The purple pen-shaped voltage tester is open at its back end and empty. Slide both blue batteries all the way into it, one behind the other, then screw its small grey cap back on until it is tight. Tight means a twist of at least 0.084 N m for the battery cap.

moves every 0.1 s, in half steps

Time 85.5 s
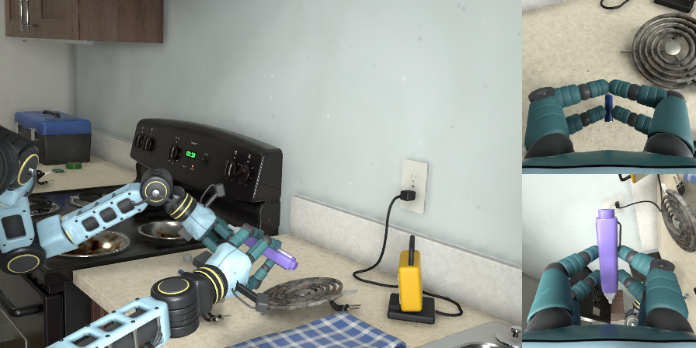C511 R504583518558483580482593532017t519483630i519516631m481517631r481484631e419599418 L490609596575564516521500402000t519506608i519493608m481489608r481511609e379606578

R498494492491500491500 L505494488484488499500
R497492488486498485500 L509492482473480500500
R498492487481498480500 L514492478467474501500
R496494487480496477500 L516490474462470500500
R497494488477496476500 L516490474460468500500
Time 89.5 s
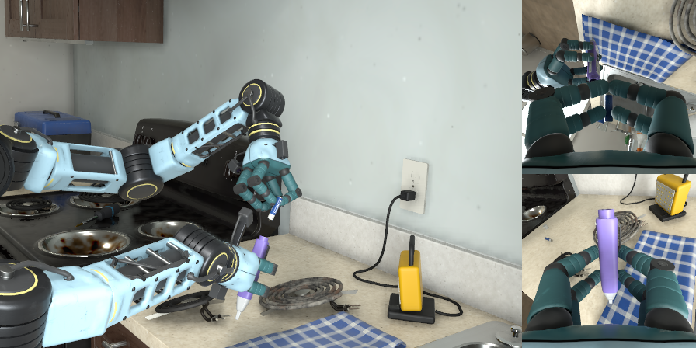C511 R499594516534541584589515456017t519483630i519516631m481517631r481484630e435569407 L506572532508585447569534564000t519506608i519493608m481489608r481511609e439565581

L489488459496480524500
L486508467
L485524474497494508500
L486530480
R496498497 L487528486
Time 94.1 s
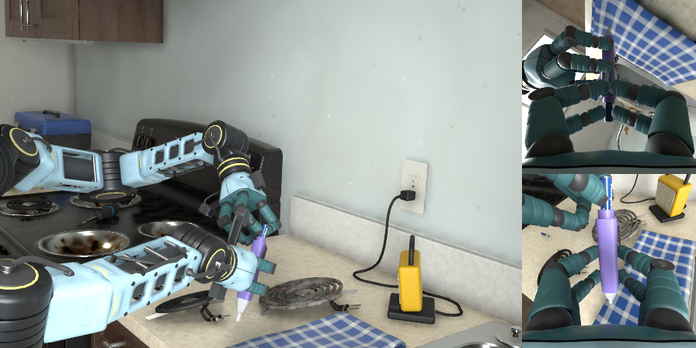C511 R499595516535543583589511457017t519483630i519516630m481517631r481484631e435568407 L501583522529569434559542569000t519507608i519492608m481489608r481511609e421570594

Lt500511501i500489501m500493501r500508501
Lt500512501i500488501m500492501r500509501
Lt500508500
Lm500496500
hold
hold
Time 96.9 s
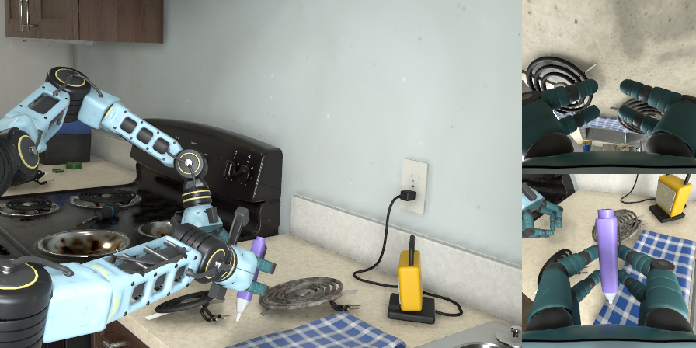C511 R498595516535543583589511457017t519483630i519516630m481517631r481484631e435568407 L476615578520593471571507570022t519519609i519481609m481481609r481519610e397529601

L428504622541522520500
L427496620540522523500
L428492617540522523500
L431492609537520522500
L444508585531518518500
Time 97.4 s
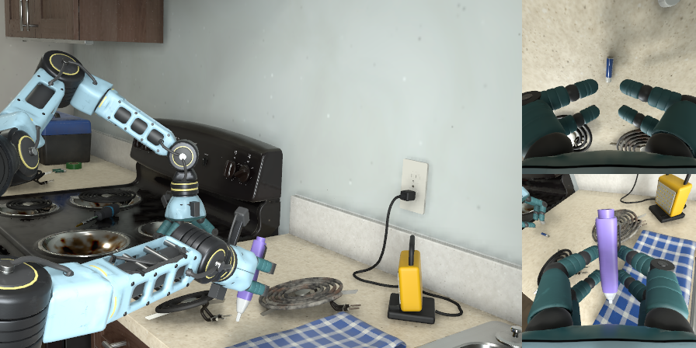C511 R498595516535543583589511457017t519483630i519516630m481517631r481484631e435568407 L462615603504600494580500560022t519519609i519481609m481481609r481519610e394521597

L460526559522512514500
L477540531
L489544514
L495530504
L497516499
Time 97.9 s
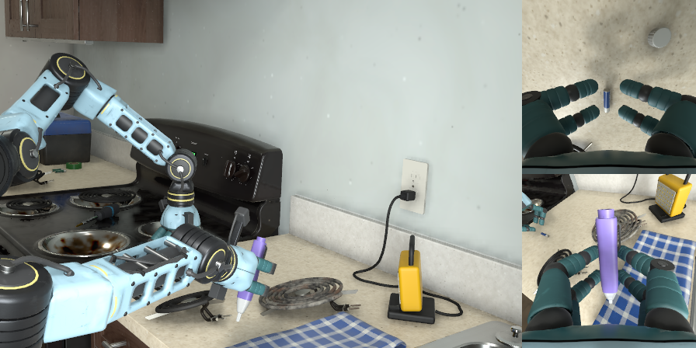C511 R499595516535543583589511457017t519483630i519516630m481517631r481484631e435568407 L459622609499600501582500557022t519519609i519481609m481481609r481519610e396522598

hold
hold
hold
hold
L496506497
L495514498501500502500
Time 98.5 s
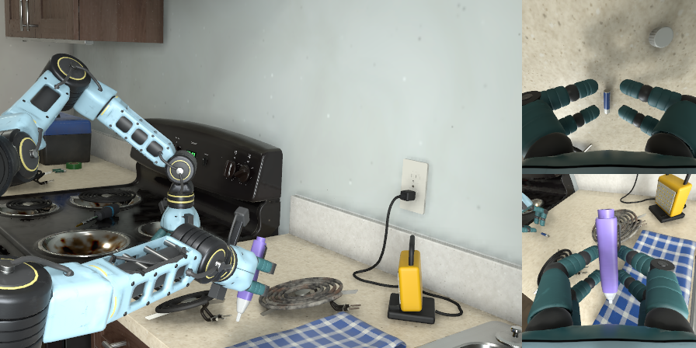C511 R499595516535543583589511457017t519483630i519516630m481517631r481484631e435568407 L459622609499600502582500557022t519519609i519481609m481481609r481519610e397523598

L494524496
L494530496
L496530495
L496526497
L496520497
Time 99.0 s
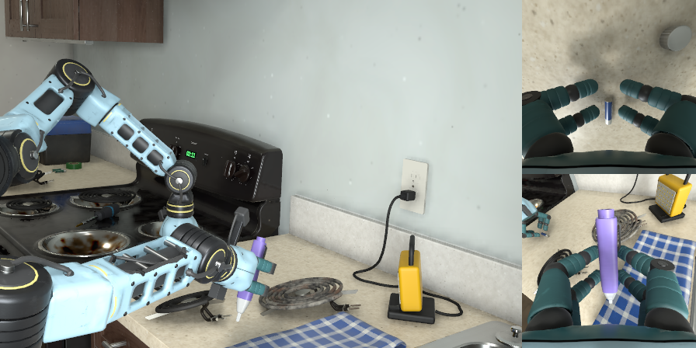C511 R499595516535543583589511457017t519483630i519516630m481517631r481484631e435568407 L458628608498600502582500557022t519519609i519481609m481481609r481519610e399525599

L496514497
L496508497
hold
hold
hold
Lt500495500i500505500m500505500r500495500
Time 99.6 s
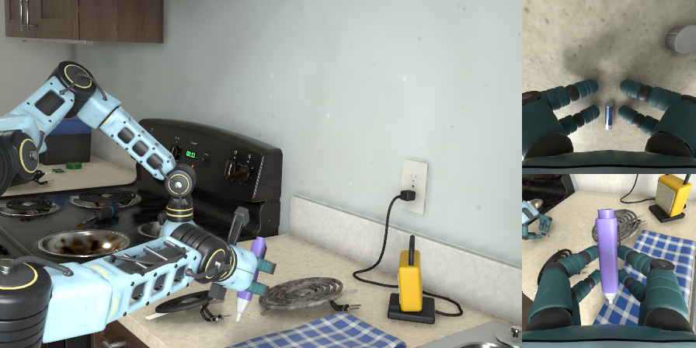C511 R498595516535543583589511457017t519483630i519516630m481517631r481484631e435568407 L458630608499600502582500557021t519519609i519481609m481481609r481519609e399526599

hold
Lt500495500i500505500m500505500r500495500
Lt500495500i500505500m500505500r500495500
L497500499t500495500i500505500m500504501r500496501
Lt500495500i500505500m500504501r500496501
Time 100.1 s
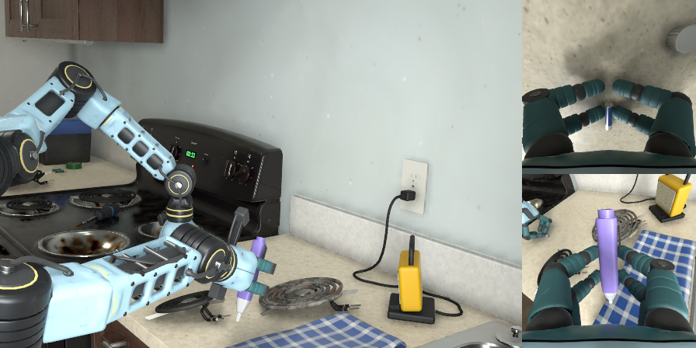C511 R498595516535543583589511457017t519483630i519516630m481517631r481484631e435568407 L458630608499600502582500557005t519510609i519489609m481488609r481512609e399527599

Lt500495500i500505500m500502501r500498501
Lt500495500i500505500m500499500r500501500
Lt500496500i500505500
Lt500500499i500501499m500502499r500498499
Lt500499498i500503497m500505498r500495498
Lt500499497i500503496m500506497r500494497
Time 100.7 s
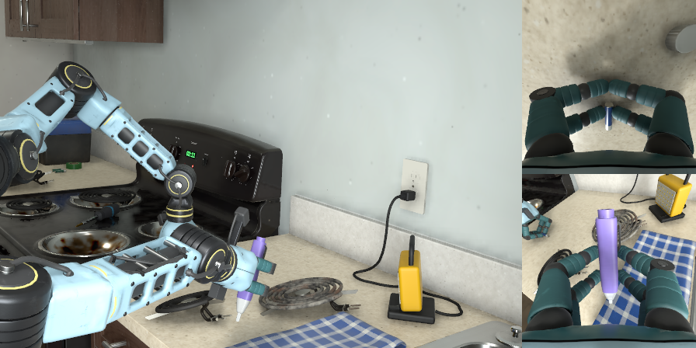C511 R498595516535543583589511457017t519483630i519516630m481517631r481484631e435568407 L458630608499600502582500557000t519506609i519493609m481489608r481511608e399527599

Lt500498498i500503497
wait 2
L497494499
L497488499
L497476499t500499500i500501500m500502499r500498499
L499464498t500500501i500500499
L498446496t500500501i500500499m500502499r500498499
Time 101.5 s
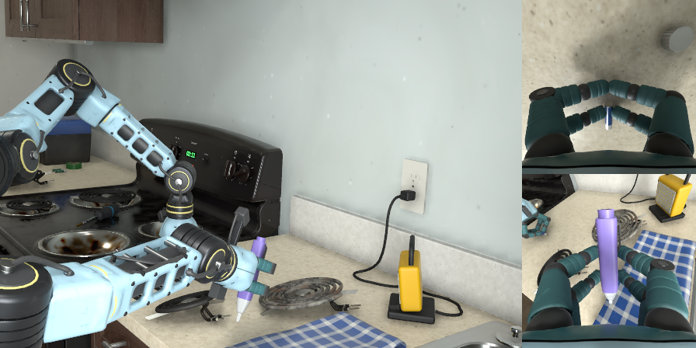C511 R499595516535543583589511457017t519483630i519516630m481517631r481484631e435568407 L458627608499600502582500557000t519506608i519493608m481489609r481511609e398525599

L496432497t500500499
L497428499i500501500
L497434499t500499499i500502499m500503498r500497498
L499454498t500498499i500503498m500505497r500495497
Lt500499500i500501499m500503498r500497498
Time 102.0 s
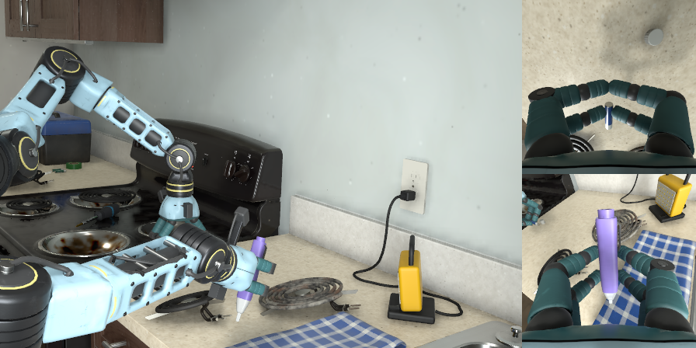C511 R498595516535543583589511457017t519483630i519516630m481517631r481484631e435568407 L458615608499600502582500557000t519506608i519493608m481489609r481511609e394519596

Lm500502499r500498499
L497496499
Li500501500
hold
R495498498 L509494491501504497500
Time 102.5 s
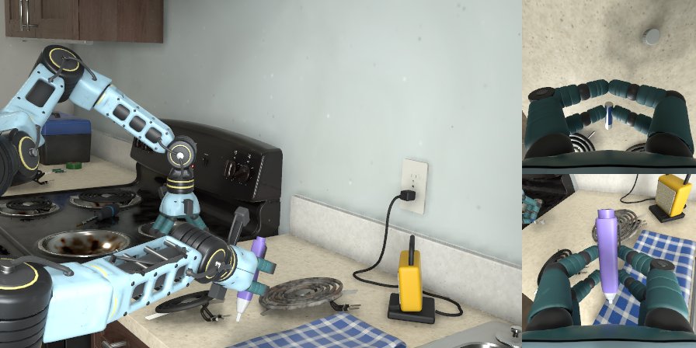C511 R498595516535543583589511457017t519483630i519516630m481517631r481484631e435568407 L458614608499600502582500557000t519506608i519493608m481489609r481511609e394518596

R495498498501500502500 L530490479501512493500
R493498499 L560484464503522488500
R493498499502500504500 L586478449505532482500
R493498499502500504500 L604472439505538478500
R493498499502500504500 L610470433504542476500
